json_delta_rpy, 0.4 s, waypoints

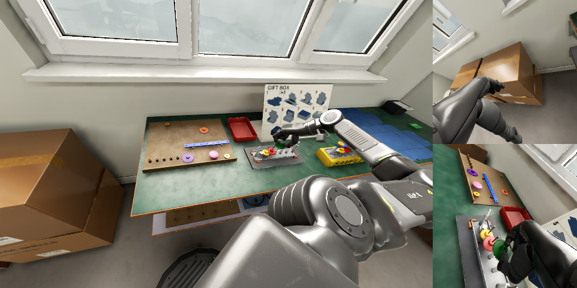R 196 -647 83, 6 5 -100, 98 21 7, 2, tips 17 34 106, 19 58 108, 7 44 64, -10 43 58, -22 42 52. L 450 241 249, 0 0 -100, -100 0 0, 96, tips 15 12 123, 21 -106 124, 4 -106 125, -13 -107 122, -28 -104 102. Base. Head -46 41. Camera 119 -61 561, 43 -54 -73, -71 -70 10

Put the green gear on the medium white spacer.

{"right": {"position": {"x": -0.1, "y": -1.1, "z": -30.8}, "rotation": {"roll": 0.0, "pitch": 0.1, "yaw": 0.0}, "grip": 0.00, "thumb": {"thumb_x": 0.2, "thumb_y": 3.0, "thumb_z": -1.9}, "index": {"index_x": 0.8, "index_y": -4.2, "index_z": -2.0}, "middle": {"middle_x": 0.0, "middle_y": 0.0, "middle_z": 0.1}, "ring": {"ring_x": -0.1, "ring_y": 0.1, "ring_z": -0.4}, "little": {"little_x": -0.1, "little_y": -0.4, "little_z": -0.7}}, "left": {"position": {"x": 0.0, "y": -0.1, "z": 0.0}, "rotation": {"roll": 0.0, "pitch": 0.1, "yaw": 0.0}}}
